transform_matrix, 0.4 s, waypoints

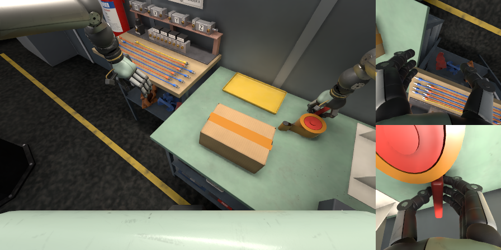R 592 -640 54, 12 -22 -97, 86 51 -1, 16, tips 0 -18 145, 23 16 145, 0 15 146, -23 14 146. L 621 220 177, 2 -20 -98, 35 92 -18, 92, tips 0 56 145, 23 -54 146, 0 -54 146, -23 -54 147. Base. Head 0 55. Camera 128 -2 619, 57 0 -82, 0 -100 0
right matrix: -0.496 0.859 0.122 0.592 0.830 0.511 -0.223 -0.640 -0.254 -0.009 -0.967 0.054; gripper: 0.016; thumb: 0.000 -0.018 0.145; index: 0.023 0.016 0.145; middle: 0.000 0.015 0.146; ring: -0.023 0.014 0.146
left matrix: -0.938 0.345 0.021 0.621 0.334 0.921 -0.202 0.220 -0.089 -0.182 -0.979 0.177; gripper: 0.092; thumb: 0.000 0.056 0.145; index: 0.023 -0.054 0.146; middle: 0.000 -0.054 0.146; ring: -0.023 -0.054 0.147
base: 0.000 0.000 0.000
head: 0.000 0.961

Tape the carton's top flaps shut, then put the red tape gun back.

right matrix: -0.307 0.950 0.060 0.568 0.923 0.313 -0.224 -0.661 -0.231 -0.014 -0.973 0.050; gripper: 0.001; thumb: 0.000 0.013 0.129; index: 0.023 -0.005 0.135; middle: 0.000 -0.002 0.139; ring: -0.023 -0.001 0.141
left matrix: -0.938 0.345 0.021 0.621 0.334 0.920 -0.202 0.220 -0.089 -0.183 -0.979 0.177; gripper: 0.093; thumb: 0.000 0.057 0.144; index: 0.023 -0.055 0.147; ring: -0.023 -0.053 0.147
